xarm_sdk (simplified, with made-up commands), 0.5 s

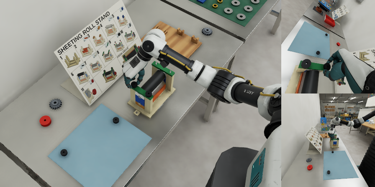R 522 -406 149, -1 0 -100, 66 75 -1, 9, tips 15 31 124, 15 66 125, 7 44 69, -10 40 61, -21 40 56. Base. Camera 246 351 1233, 18 -54 -82, -95 -31 0
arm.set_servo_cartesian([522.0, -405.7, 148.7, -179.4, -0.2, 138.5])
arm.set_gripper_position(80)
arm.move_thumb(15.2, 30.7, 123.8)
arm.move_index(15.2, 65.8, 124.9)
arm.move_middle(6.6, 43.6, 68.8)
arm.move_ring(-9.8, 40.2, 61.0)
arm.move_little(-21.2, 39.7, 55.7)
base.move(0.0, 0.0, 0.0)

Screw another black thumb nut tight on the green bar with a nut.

arm.set_servo_cartesian([521.1, -405.6, 150.1, -179.6, 0.1, 82.9])
arm.set_gripper_position(0)
arm.move_thumb(17.4, 46.2, 118.6)
arm.move_index(18.0, 48.3, 119.1)
arm.move_middle(6.6, 43.7, 64.0)
arm.move_ring(-9.8, 41.2, 57.4)
arm.move_little(-21.3, 41.0, 52.3)
base.move(0.0, 0.0, 0.1)
